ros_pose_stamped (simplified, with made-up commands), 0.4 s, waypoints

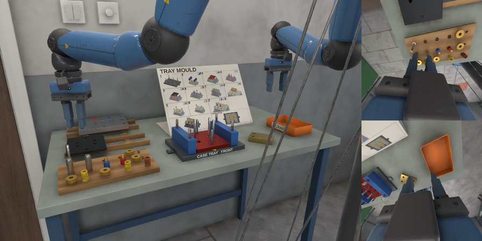R 355 -361 186, -1 0 -100, -47 -88 0, 47. L 532 393 154, 0 -1 -100, -59 -81 0, 24. Base. Camera -195 578 384, 75 -59 -31, -62 -78 -1
right_pose: {position: {x: 0.3547, y: -0.3607, z: 0.1864}, orientation: {x: -0.971, y: 0.241, z: 0.003, w: 0.000}}
right_gripper: {position: 0.0466}
left_pose: {position: {x: 0.5315, y: 0.3930, z: 0.1542}, orientation: {x: 0.951, y: -0.309, z: 0.002, w: 0.002}}
left_gripper: {position: 0.0235}
base: {forward: 0.0000, left: 0.0000, turn_left: 0.000}

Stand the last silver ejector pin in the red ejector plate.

right_pose: {position: {x: 0.3547, y: -0.3607, z: 0.1863}, orientation: {x: -0.971, y: 0.241, z: 0.003, w: 0.000}}
left_pose: {position: {x: 0.5421, y: 0.4249, z: 0.1202}, orientation: {x: 0.952, y: -0.305, z: 0.001, w: -0.002}}
base: {forward: 0.0001, left: 0.0001, turn_left: 0.000}
